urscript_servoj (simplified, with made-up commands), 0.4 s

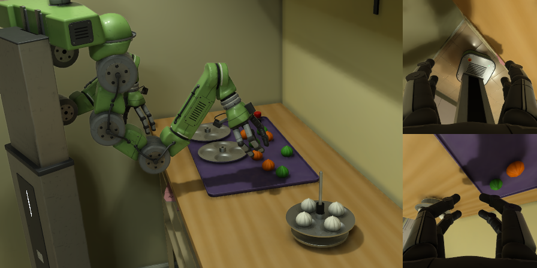R joints 25 -16 51 109 90 159 40, 401 -437 988, 23 -45 -86, 86 50 -4, 34, tips 19 -25 147, 18 25 147, -18 25 147, -18 -25 147. L joints -1 -59 90 85 111 159 -141, 344 193 901, 0 0 -100, 31 -95 0, 126, tips 18 74 147, 18 -74 147, -18 -74 147, -18 74 147. Torso joints 674. Base. Camera -632 -1531 1663, 55 74 -38, 78 -62 -6
right: servoj([0.4448, -0.2770, 0.8863, 1.8940, 1.5656, 2.7797, 0.7022])
right: rq_move(186)
right: set_thumb([0.019, -0.025, 0.147])
right: set_index([0.018, 0.025, 0.147])
right: set_middle([-0.018, 0.025, 0.147])
right: set_ring([-0.018, -0.025, 0.147])
left: servoj([-0.0166, -1.0280, 1.5781, 1.4830, 1.9307, 2.7685, -2.4545])
left: rq_move(0)
left: set_thumb([0.018, 0.074, 0.147])
left: set_index([0.018, -0.074, 0.147])
left: set_middle([-0.018, -0.074, 0.147])
left: set_ring([-0.018, 0.074, 0.147])
set_torso([0.674])
set_base([0.000, 0.000, 0.0000])

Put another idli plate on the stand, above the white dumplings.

right: servoj([0.1507, -0.4170, 1.1236, 1.7162, 1.4414, 2.8878, 0.7697])
right: set_thumb([0.019, -0.026, 0.147])
left: servoj([-0.0157, -1.0288, 1.5790, 1.4834, 1.9310, 2.7693, -2.4552])
set_base([0.000, 0.000, -0.0001])
